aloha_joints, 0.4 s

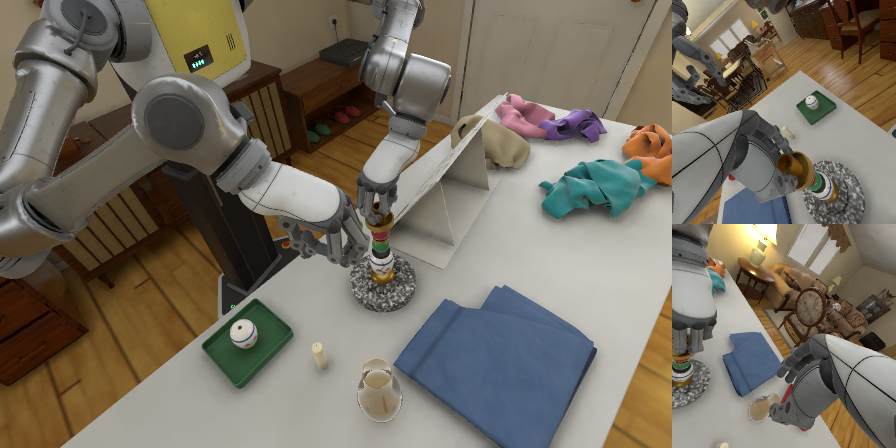R joints 34 61 -23 118 57 -78 30, 643 -336 1145, 0 0 -100, 96 30 0, 39, tips 14 23 134, 25 78 136, 7 78 136, -11 44 71. L joints 79 23 -77 82 102 -52 -35, 616 -126 1033, 0 2 -100, 20 98 2, 26, tips 15 -29 134, 26 -71 135, 6 -70 135, -11 -43 71. Torso joints 864. Camera 848 -564 1492, -44 56 -70, 85 51 -12
[1.376, 0.402, -1.344, 1.436, 1.773, -0.913, -0.617, 0.25, 0.015, -0.029, 0.134, 0.026, -0.071, 0.135, 0.006, -0.070, 0.135, -0.011, -0.043, 0.071, 0.599, 1.070, -0.395, 2.052, 0.999, -1.358, 0.520, 0.38, 0.014, 0.023, 0.134, 0.025, 0.078, 0.136, 0.007, 0.078, 0.136, -0.011, 0.044, 0.071, 0.864]

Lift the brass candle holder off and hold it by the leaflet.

[1.332, 0.485, -1.472, 1.717, 1.024, -0.782, 0.565, 0.06, 0.016, -0.044, 0.131, 0.025, -0.066, 0.134, 0.006, -0.063, 0.133, -0.011, -0.044, 0.066, 0.597, 1.071, -0.394, 2.051, 0.999, -1.357, 0.518, 0.37, 0.014, 0.023, 0.134, 0.025, 0.078, 0.136, 0.007, 0.078, 0.136, -0.011, 0.044, 0.071, 0.864]
